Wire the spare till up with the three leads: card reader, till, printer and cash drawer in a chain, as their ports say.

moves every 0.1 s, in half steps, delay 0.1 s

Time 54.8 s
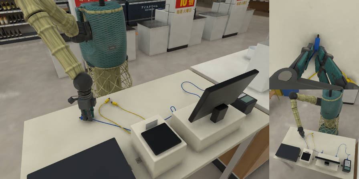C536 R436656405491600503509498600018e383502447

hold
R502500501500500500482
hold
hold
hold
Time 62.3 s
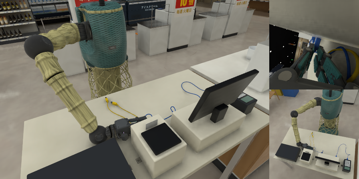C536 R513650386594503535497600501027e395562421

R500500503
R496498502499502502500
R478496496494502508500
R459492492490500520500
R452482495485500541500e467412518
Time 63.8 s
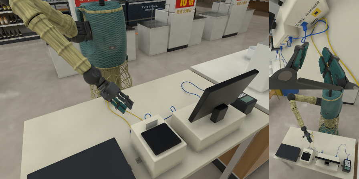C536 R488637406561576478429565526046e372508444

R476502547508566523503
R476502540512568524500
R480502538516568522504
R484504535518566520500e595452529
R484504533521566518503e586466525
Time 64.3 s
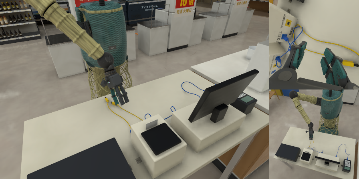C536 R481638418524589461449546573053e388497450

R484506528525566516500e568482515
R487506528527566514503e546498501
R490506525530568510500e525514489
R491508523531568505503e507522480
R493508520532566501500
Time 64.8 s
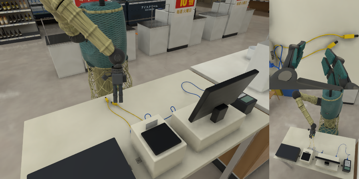C536 R477639426493598481502519598063e397497450

R494506518531564498500
R495506514527554497500
R497504510520540497500
R501504506511524495500
hold
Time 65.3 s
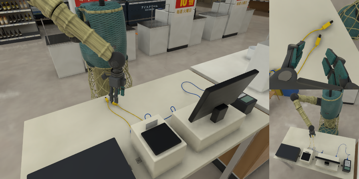C536 R475641430493600505544499590063e391504445

hold
hold
R502518501500500500484
R502540504502500501471
R504552505
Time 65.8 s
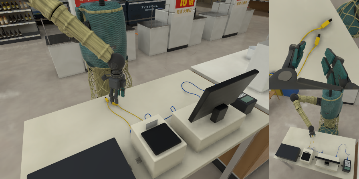C536 R476645430493600506545498589037e393506443

R504552505
R502542504
R498532503499500502486e521508495
R499516504e517500500
R504504505e507498500
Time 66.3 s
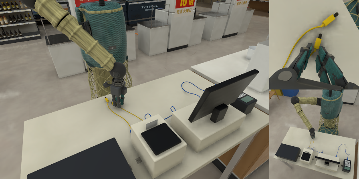C536 R476655431492599506545498589020e399511441

Re500498500
R499500502
R500500500500500500480
R500500500
hold
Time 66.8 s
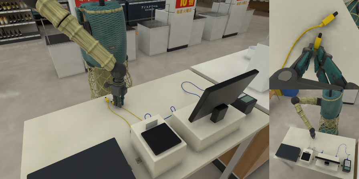C536 R476655431492599506545499589013e399511441

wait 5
R499500502
hold
hold
hold
R500476500
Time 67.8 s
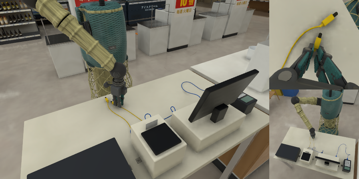C536 R476655431492599506545499589013e399511441

R500454500498494499500
R501452496492470501500
R501466491484446505500
R505482489479436505500e518470523
R507490487479432502500e515472521
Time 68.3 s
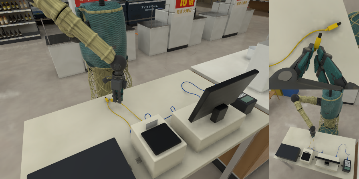C536 R476646429490599492512509599013e397503446

R503494485478430499500
R503494482476430495500
R505498484476432492500
R507496483478432489500
R509494481479432485500
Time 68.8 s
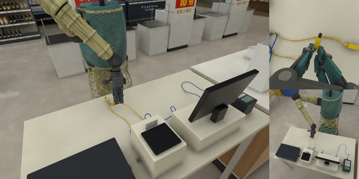C536 R478645425508595470451530582013e394499449

R506496477479432482500
R506498477481432479500
R509498474483432475500
R511498471486434472500
R511498468489436467500
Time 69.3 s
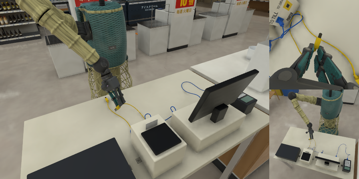C536 R480644418547584472422554531013e371508445

R513498462493436465500
R512500459495438462500
R515500452501440458500
R516502445506444455500e482588460
R517504436510452453500e498606452
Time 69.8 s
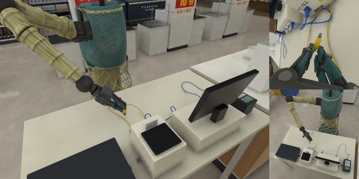C536 R484644407580559508442580489013e360526438

R521504431514460451500e508620449
R520514428516470455500
R520528428514480461500
R521534441510490473500
R520530455
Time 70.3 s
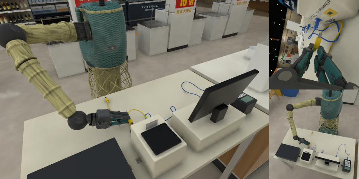C536 R489649389590525536478597487013e367555426

R514516473
hold
hold
hold
hold
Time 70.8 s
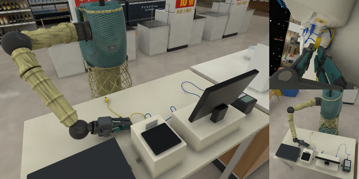C536 R491651386590524536479597488013e369559424

hold
hold
R503498500
hold
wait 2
R504498495504500491500
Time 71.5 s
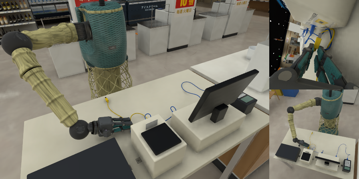C536 R492651386590524536479597488013e370559424

R507496487511500481500
R505496484512500477500
R505496484511500478500
R505496489507500483500
R507496493507502487500
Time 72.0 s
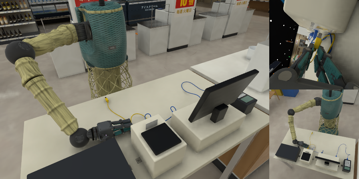C536 R493650382593505537496600497013e370571423

R506496495506502492500
R506498495502500497500
R507500493
R509500494
R507498493
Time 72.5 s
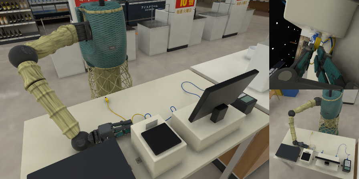C536 R495650380593501537500600499013e372574422

R506498492
hold
hold
R504498491498504499500
R504498488
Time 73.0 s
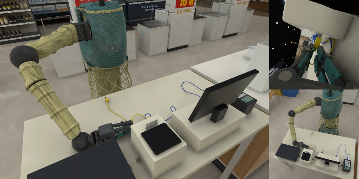C536 R495650380593500537500600500013e373575422

R505498484500506500500
R505498484
R505498484
R507498480
R509498477
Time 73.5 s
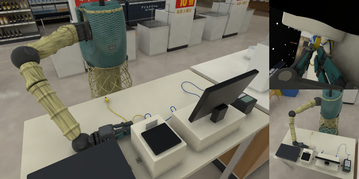C536 R495650378593500537500600500013e374575422

R510498475
hold
R507498483
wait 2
R503498492
R500498500
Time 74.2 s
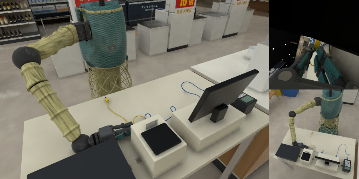C536 R496650377593500537500600500013e375576422

R499498502
R499498502
hold
hold
R499498502497500500518
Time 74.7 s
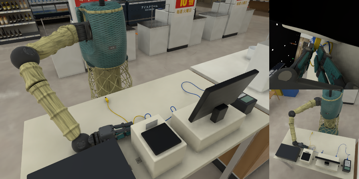C536 R496650377594500535500600500013e373575422

hold
R499498502500502500500
hold
R490498497499500504500
R469496495495500511500
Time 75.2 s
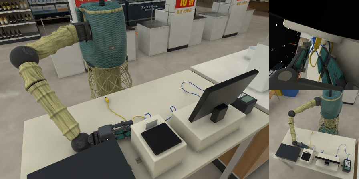C536 R494650377594502535498600499031e372574422

R456488495489500529500e470436510
R454478496482500551500e461402519
R460464503477500562500e463382527
R468456514477504562500e473372534
R471454526479510556503e485366541
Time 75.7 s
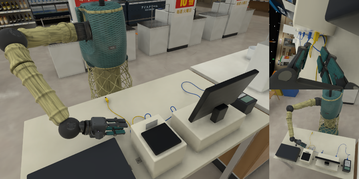C536 R483643377584546530457589484031e363549428

R473466547487532542500e474372550
R473482564494552528506
R472492573498564520500
R474496570500568517504
R476500567501570516500
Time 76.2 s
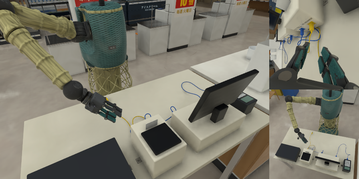C536 R476638393572568489432573509042e354520442

R479502564503570517500
R479504559506570519503
R480504555509570519506
R482506551511570518500
R482506549514570518500
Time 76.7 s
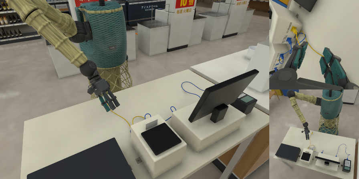C536 R469639409541579455444561556048e372499451

R483508547518570516500e635434539
R484506545519570514505e628446541
R487508542522570511500
R491508540523570509500
R492508539524570505503e559492514
